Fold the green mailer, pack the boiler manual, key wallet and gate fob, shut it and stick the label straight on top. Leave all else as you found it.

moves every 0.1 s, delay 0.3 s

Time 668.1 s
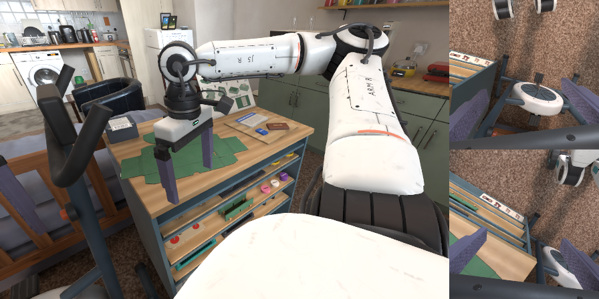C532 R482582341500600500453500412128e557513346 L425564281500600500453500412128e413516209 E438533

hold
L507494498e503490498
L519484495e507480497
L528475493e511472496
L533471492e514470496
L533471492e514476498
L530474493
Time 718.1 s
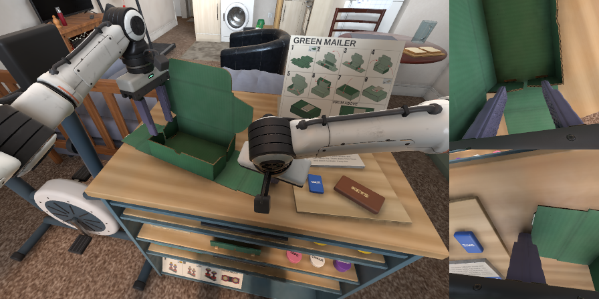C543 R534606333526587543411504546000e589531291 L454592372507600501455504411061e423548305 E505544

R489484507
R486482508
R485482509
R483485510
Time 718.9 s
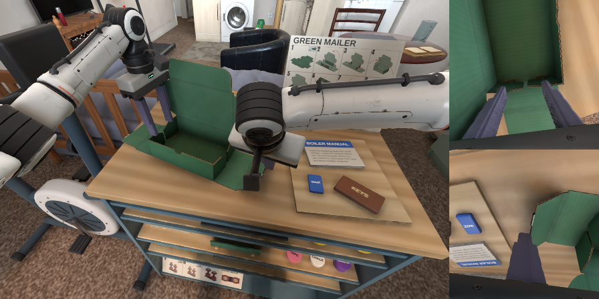C543 R528593336526587543411503546000e583525293 L454592372507600501455504411061e423548305 E505544

R486517510506500512500
R492522506508500515500
R496524503507499513500
R501522500501499505500
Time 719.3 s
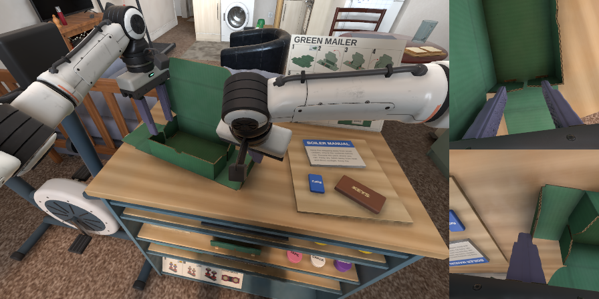C543 R522594340520587546411496546000e581525293 L454592372507600501455504411061e424547305 E505544

R504518498496500495500
R502515500494500489500
R500512502493500487500
R496507503495500492500
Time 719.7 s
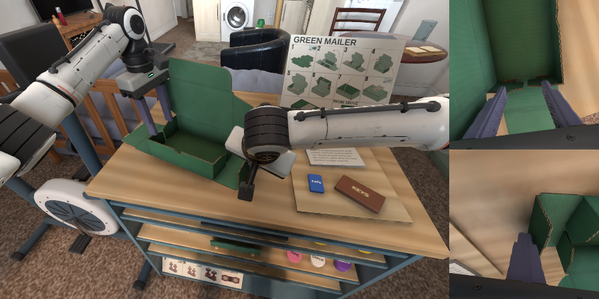C543 R522603340511586550412484545000e587532292 L454592372507600501455504411061e423548305 E505544

R493503505e487496503
R493499504501500502500e496497501
R494493504502499504500e506496498
R494488504504499507500
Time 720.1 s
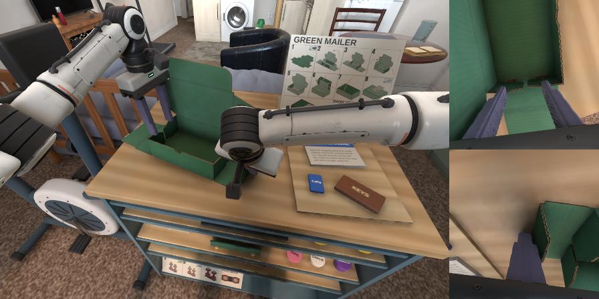C543 R521605340522587544411499546000e578532295 L454592372507600501455504411061e423548305 E505544

R492484505505500510500
R489483507506500513500
R486484508507499513500
R483486510506499512500 L500520498
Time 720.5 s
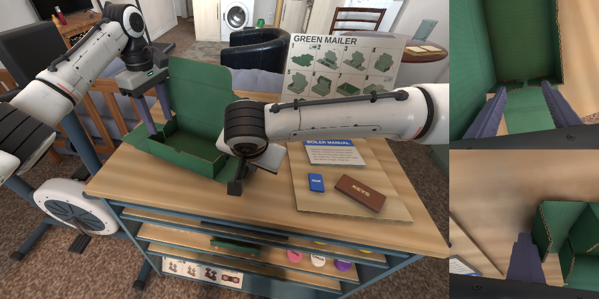C543 R521601340517586548412492546000e581530294 L454591372507600500455503411062e423547305 E505544

R480489512505499510500
R479493512503500508500
R481495511502500506500
R482496511502500504500
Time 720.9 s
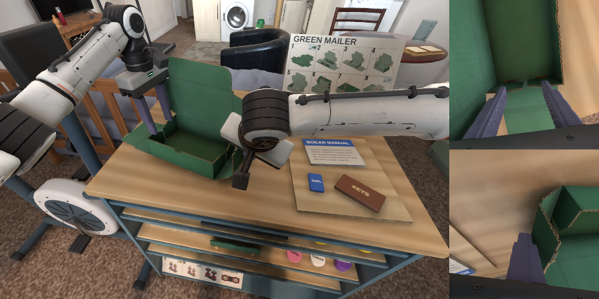C543 R516593343502583555414473544000e587529292 L454591372507600500456503410061e423547306 E505544

R484498510502500503500e491497503
R490499507e494497502
hold
hold
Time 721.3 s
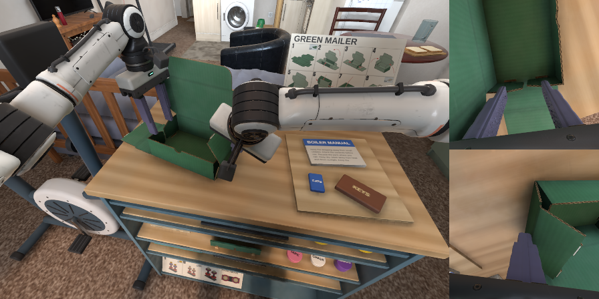C543 R508591347496581558417465543000e584530293 L454591372507600500456503410061e423547305 E505544

hold
R511502496501499504530
R522502491503499507540
R521499492504499508540
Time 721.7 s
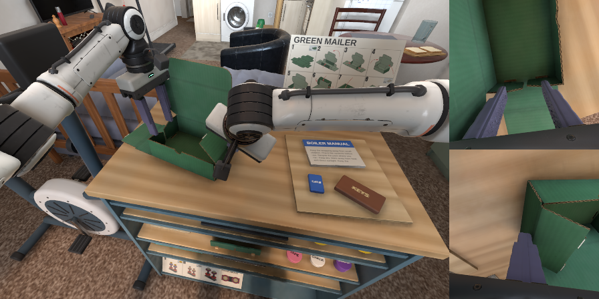C543 R507591347496581559417464543000e583530293 L454592372507600500456503410061e423548305 E505544

R511495497504500508540
R498500503503500506540
R488507508501500504529
R483508510500500502500
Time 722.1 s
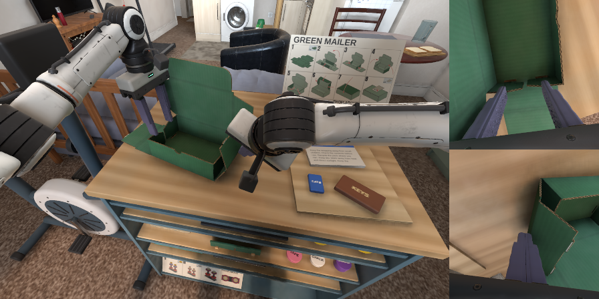C543 R514590344486576563421452539021e597533287 L454592372507600500456504410061e423548305 E505544

R482505510e484499508
R483503510499500499500
R482500510498500498500
R480501511
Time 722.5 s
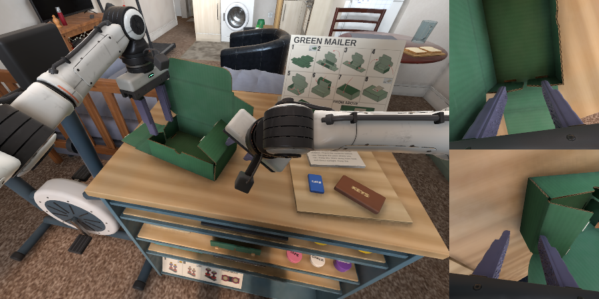C543 R508591347483574565424448538049e593535290 L454592372507600500456504410061e423548305 E505544

R483502510
R488502508498500496500
R492504506496500492500
R495510504493500488500
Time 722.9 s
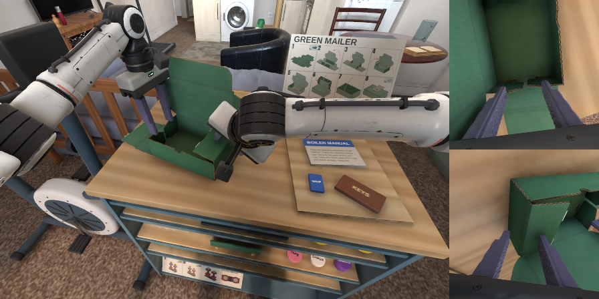C543 R501590350484575564423450539050e585534293 L454591372507600500456504410061e424547305 E505544

R497516502491500484495
R498520502491500482500e459495506
R500520502492500482484e462496503
R502516501499500485500
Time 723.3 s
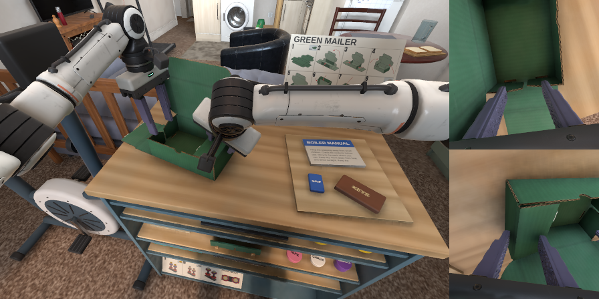C543 R499591352495581558417465543050e577532295 L454592372507600500456504410061e423547305 E505544

R501514500507500487490
R503509499510500488485
R502505499509500488490
R502504499506500489490
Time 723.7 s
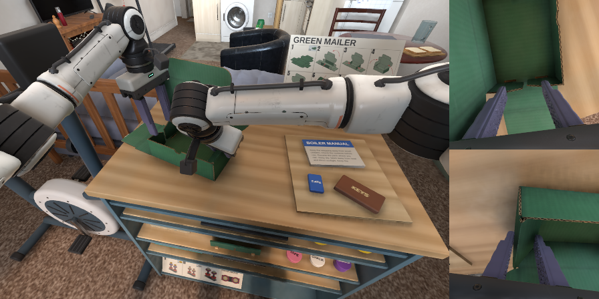C543 R501598351521581555411492545027e558530297 L454592372507600500456503410061e423548305 E505544

R502504500503500492490
R501503500501500496491
R501503500500500498491 L498518497498501502482
R501503500499500498492 L498507495500500500500
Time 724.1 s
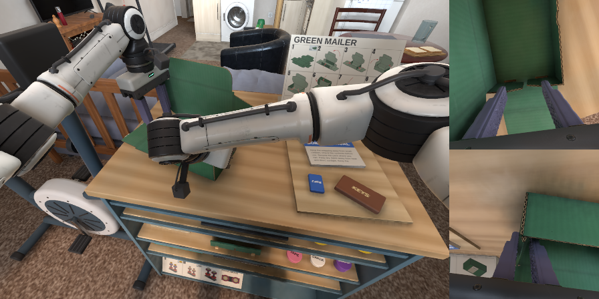C543 R502598350533570563411502545018e550530296 L454592372507600500456503410061e423548305 E505544

R501503501499501498492 L498494492503501498465
R501503501499501499492 L506483490508509495500e471504490
R501503501499501499493 L517478489511519493464e472501490
L524486490510525494500e484503493
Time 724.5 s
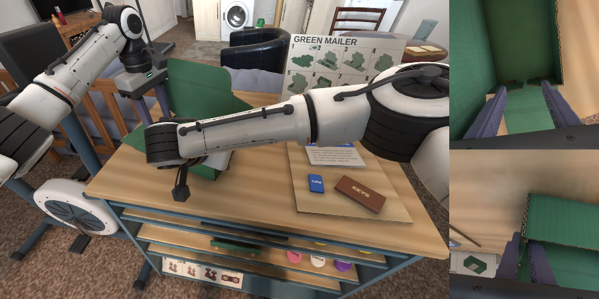C544 R502598349533570564410502544015e550530295 L454590369509600502456505410058e420549303 E505544

L528495492509528495495
L529499493508529496500
L529499493508530496495
L530499492509530496500
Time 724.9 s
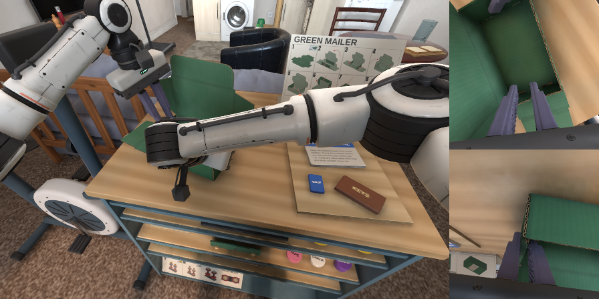C544 R502599349533570563411502545013e550530295 L464584365521597512429523433017e412551301 E505544

L530499492509529495497
L529499493508529496500
R501502500500500498490 L529499493508529496500
L529499493508529496500
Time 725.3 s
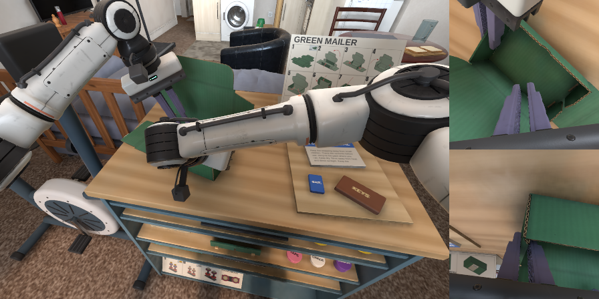C544 R502599349533570563411502545012e550530295 L475584362531594513411533470008e413553300 E505544

L529500493508528496492
R501502500 L532503493508525496500
L535507492506521497500
R501502500499501499495 L531510494504512499500
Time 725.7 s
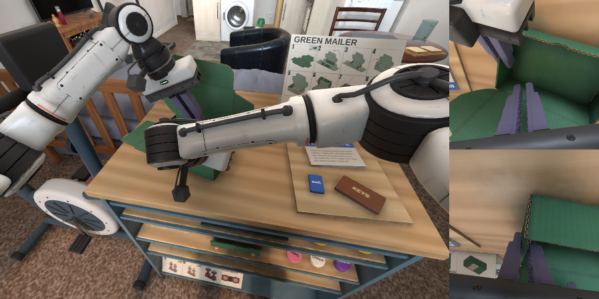C544 R502599349534570564410503544011e550530295 L490583358542590508411540521000e418555302 E505544

L523512497
R501502500499500498500 L511512498
L503512500500500499500
R501505500 L499512501
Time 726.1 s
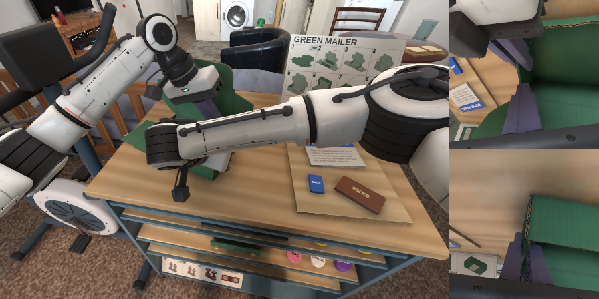C544 R502599349534570563411502545008e550530295 L503587355546589504418540541000e425558303 E505544

R501509500499500498506 L499513501
R501513500 L499517501e497504499
R500516500 L499521501
R500519500 L499525500
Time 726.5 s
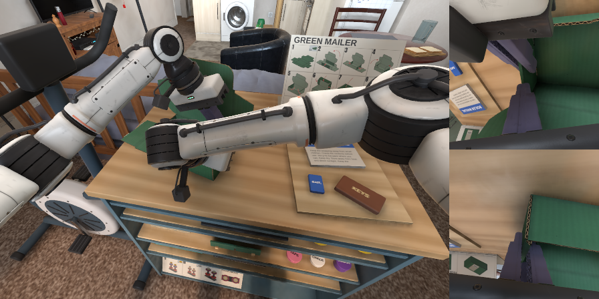C543 R502599350534569564411502545009e550531296 L504589356547588505419541541000e425560303 E505544

R500519500e496504499 L499528500
R501517500e497504500 L499529500
Re500503500
hold
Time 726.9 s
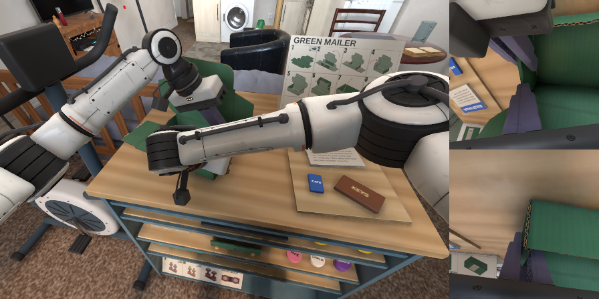C543 R502601350535569564411502546010e549531296 L504589357549587506420542542000e423560303 E505544

L500527500
hold
hold
hold
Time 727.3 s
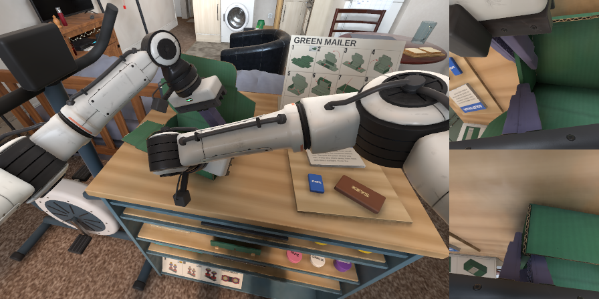C543 R502602350534569564411502545010e549532296 L504590356549587506420543542000e423560303 E505544

hold
hold
hold
R501508501499500501500 L499510499
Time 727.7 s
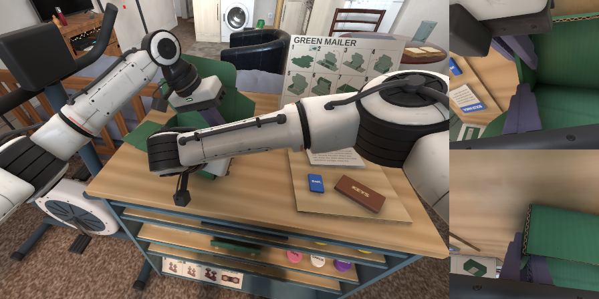C543 R502602350534569564411502545009e549532296 L504590356549587506420543542000e423560303 E505544

R501506501500500503500 L495495499499500504500
R501505501 L481486504503499505500
R502505501 L466480513508498506500
R505505501 L458488517510499507500
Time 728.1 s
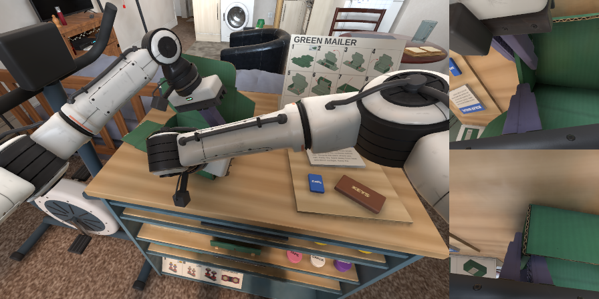C544 R502602349533569564411500546009e550531295 L503589355547588504418541541000e423559302 E505544

R509505501 L459496520511499507500
R515505501 L464501520511498507500
R520505501 L469501520511498507500
R525505501 L474501521512499507500
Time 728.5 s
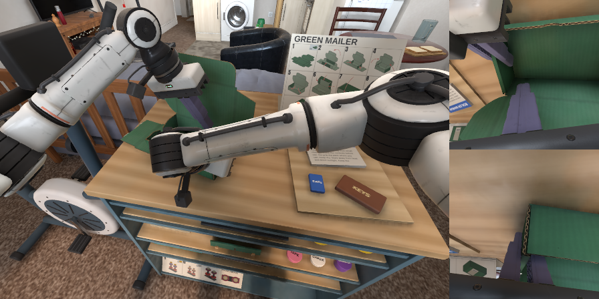C544 R503602349532569565411500545009e552531296 L486583362538591519414527544000e414555301 E505544

R529505501 L477501521512499507500
R531505501e526494499 L479502521511499507500
R532505501e526495498 L481502521509498506500e492497496
R531505501e526498498 L482506521507499505500
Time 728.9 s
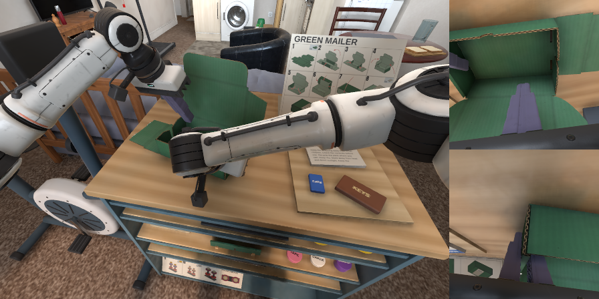C544 R512602349532569565410500545009e561530296 L474583371528589535411509546000e408555298 E505544

R530505501e525498497 L482511522504499503500
R527505501 L480516522
R523505501 L478516522
R517505500 L475518521
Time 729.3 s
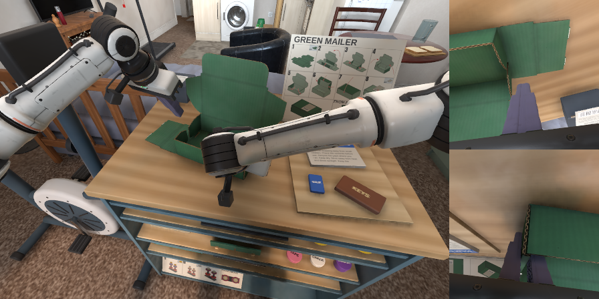C544 R523602350532569565411499545009e569529296 L467585379521587545411499545000e406554297 E505544

R512505500 L473521519
R508505500 L479523513
L487522507
L494513503
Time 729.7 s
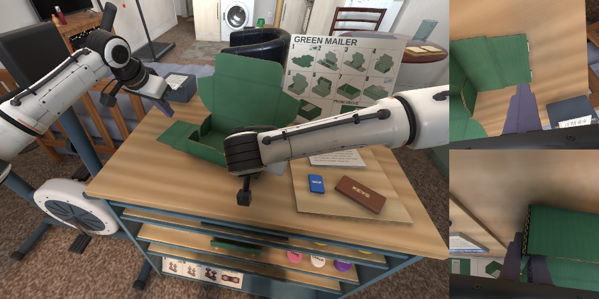C544 R531602350532569565411500545009e578528294 L455594389521587545410498544000e405556296 E505544

hold
hold
hold
hold
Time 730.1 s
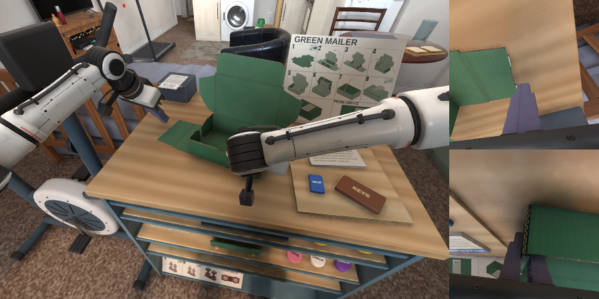C544 R532602350532569565411500545009e579528294 L451600391521587545410498544000e405558295 E505544

L501501500
hold
hold
hold
L499507500
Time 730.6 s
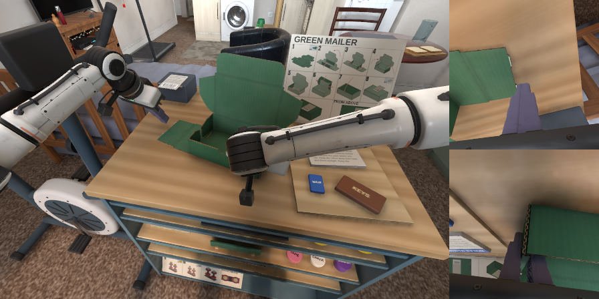C544 R532602350532569565411500545009e579528294 L451600391521587546410498544000e405558295 E505544

L498513500
L498513500
L501511499
L504507498
L506504498
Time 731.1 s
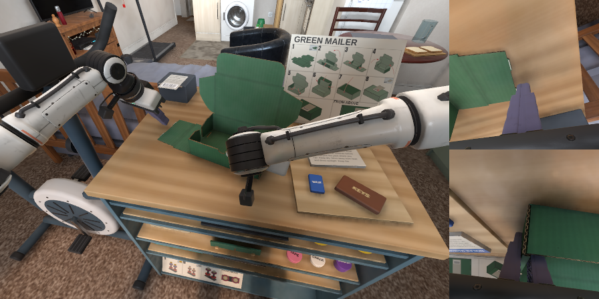C544 R532602350532569565411500545009e579528294 L451602391521587545410498544000e404560295 E505544

R503505500 L508502497
L510501496
L508497497
L506492498
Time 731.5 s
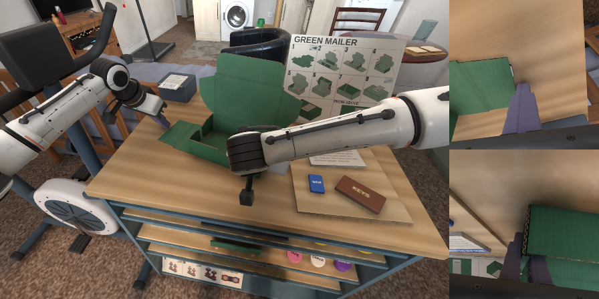C544 R532602350532569565411500545009e579528294 L452605390520587546410498544000e404561294 E505544

L507487498
L509485497
L511483496
L513483495
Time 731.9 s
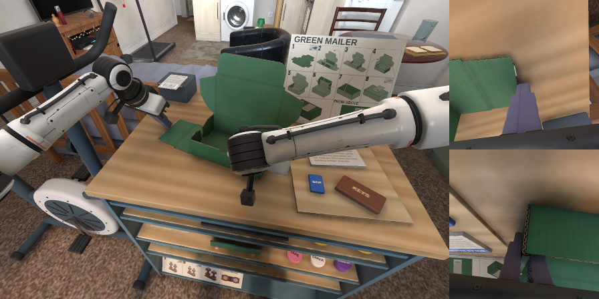C544 R532602350533569564411500545009e579527294 L453603389519587546410497543000e405560294 E505544

L516484493
L519487492
L519491492e503495503
L520497492499500498500
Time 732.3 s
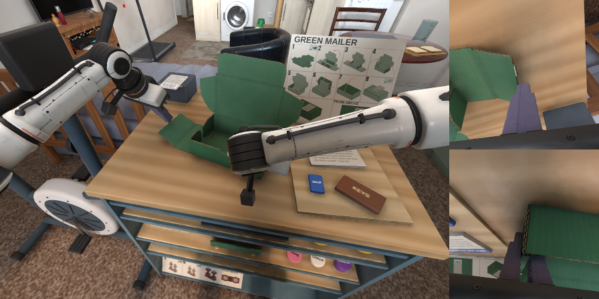C544 R533603350533569564411500545009e579527294 L456595388519587546410497543000e405557296 E505544

L519508492496500493500
L517519493493501487500
L509524497493501485500
L503523500494500487500
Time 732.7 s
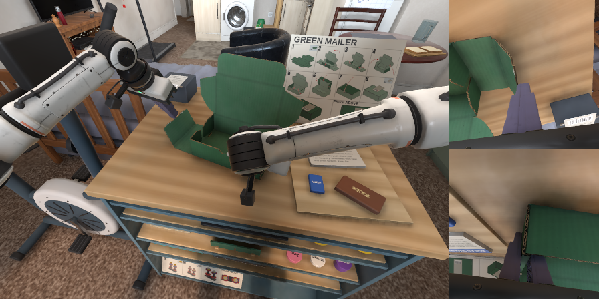C543 R532603350533569564411500545009e579528294 L463591385521586546410499543000e406557297 E505544

L499521501498500496500
L497519501502501505500
L496521500504500512500
L498524499504500514500
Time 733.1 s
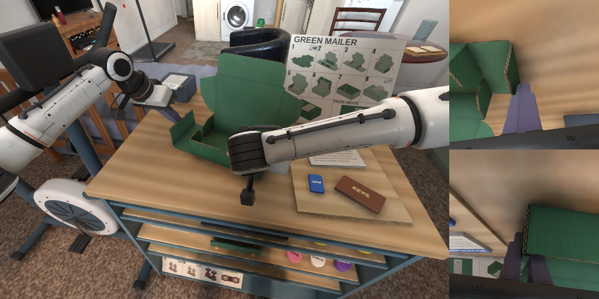C544 R532603350533569564411500545009e579528294 L466599383536585539411519542000e406562295 E505544

L504524496502500510500
L507524494
L504520496498500501500
L500515498497501499500
